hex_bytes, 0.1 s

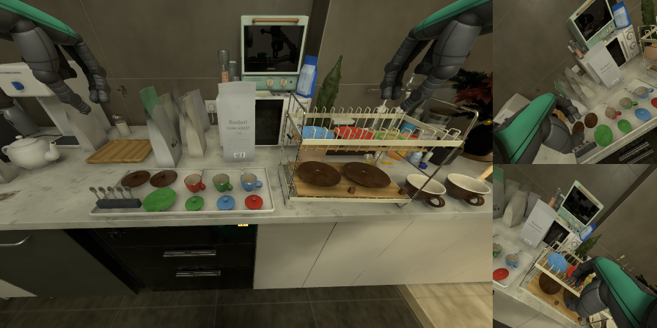R 248 66 277, 0 98 17, 0 -17 98, 23, tips 15 28 125, 24 66 125, 6 66 125, -10 40 66, -21 39 60. L -254 72 278, 0 99 17, 0 17 -99, 22, tips 15 -28 124, 24 -65 125, 6 -65 125, -10 -40 66, -22 -39 59. Base. Head 0 30. Camera 469, 0 59 81, 100 0 0

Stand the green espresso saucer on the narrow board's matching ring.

8048007FF800800800C31800800800800800800800800800800800800800800800800800800800800800C5480080080080080080080080080080080080080080080080A95C805800800
